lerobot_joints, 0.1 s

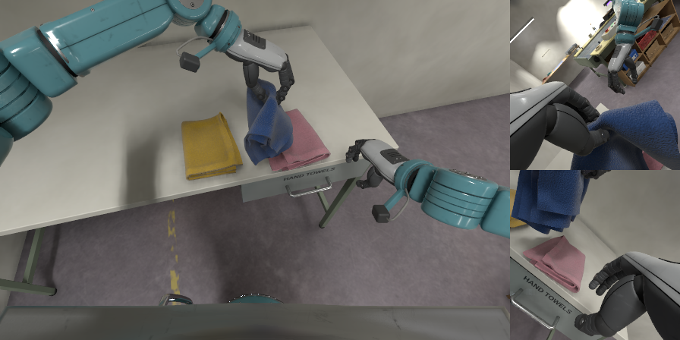R joints 37 70 -64 137 6 -56 71, 422 -232 919, 26 6 -96, 94 20 27, 44, tips 15 18 124, 21 76 125, 4 77 125. L joints 87 19 -78 75 110 -59 -43, 518 -34 1045, 0 -18 -98, 1 98 -18, 5, tips 18 -38 123, 21 -59 124, 4 -58 124. Torso joints 333. Base. Head 0 57. Camera 129 0 1375, 54 0 -84, 0 -100 0
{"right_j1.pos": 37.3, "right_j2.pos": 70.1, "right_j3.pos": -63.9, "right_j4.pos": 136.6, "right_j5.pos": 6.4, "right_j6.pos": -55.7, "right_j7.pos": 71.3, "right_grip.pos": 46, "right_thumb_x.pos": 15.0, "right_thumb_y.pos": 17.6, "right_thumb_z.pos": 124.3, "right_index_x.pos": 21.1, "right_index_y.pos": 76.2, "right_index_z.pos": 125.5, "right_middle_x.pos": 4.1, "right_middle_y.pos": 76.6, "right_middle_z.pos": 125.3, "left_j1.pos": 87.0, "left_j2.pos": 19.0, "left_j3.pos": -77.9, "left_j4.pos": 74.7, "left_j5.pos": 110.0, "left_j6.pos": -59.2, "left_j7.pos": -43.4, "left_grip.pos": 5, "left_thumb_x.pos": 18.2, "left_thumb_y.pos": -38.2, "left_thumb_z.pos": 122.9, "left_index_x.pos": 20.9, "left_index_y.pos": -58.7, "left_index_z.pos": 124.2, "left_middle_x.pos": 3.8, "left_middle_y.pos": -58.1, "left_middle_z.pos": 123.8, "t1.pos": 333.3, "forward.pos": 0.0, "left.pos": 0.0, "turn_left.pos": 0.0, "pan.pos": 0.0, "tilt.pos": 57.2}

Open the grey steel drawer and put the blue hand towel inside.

{"right_j1.pos": 37.3, "right_j2.pos": 70.1, "right_j3.pos": -63.9, "right_j4.pos": 136.6, "right_j5.pos": 6.4, "right_j6.pos": -55.8, "right_j7.pos": 71.3, "right_grip.pos": 46, "right_thumb_x.pos": 15.1, "right_thumb_y.pos": 17.4, "right_thumb_z.pos": 124.3, "right_index_x.pos": 21.1, "right_index_y.pos": 76.2, "right_index_z.pos": 125.5, "right_middle_x.pos": 4.2, "right_middle_y.pos": 76.6, "right_middle_z.pos": 125.3, "left_j1.pos": 87.0, "left_j2.pos": 19.0, "left_j3.pos": -77.8, "left_j4.pos": 74.7, "left_j5.pos": 110.0, "left_j6.pos": -59.2, "left_j7.pos": -43.4, "left_grip.pos": 0, "left_thumb_x.pos": 18.9, "left_thumb_y.pos": -65.3, "left_thumb_z.pos": 109.8, "left_index_x.pos": 20.0, "left_index_y.pos": -40.4, "left_index_z.pos": 116.3, "left_middle_x.pos": 4.7, "left_middle_y.pos": -50.6, "left_middle_z.pos": 120.1, "t1.pos": 333.3, "forward.pos": 0.0, "left.pos": 0.1, "turn_left.pos": 0.0, "pan.pos": 0.0, "tilt.pos": 57.2}
